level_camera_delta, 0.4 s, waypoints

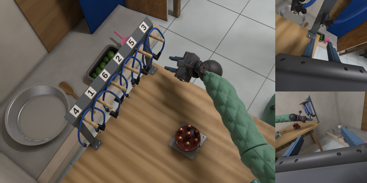R 464 1011 1081, -88 7 -48, -47 10 88, 110. L 25 1108 665, -68 51 52, 46 -25 85, 36. Camera 1198, -9 89 44, 99 10 0

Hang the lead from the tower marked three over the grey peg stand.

R499500500500500500500 L519473477500500498503
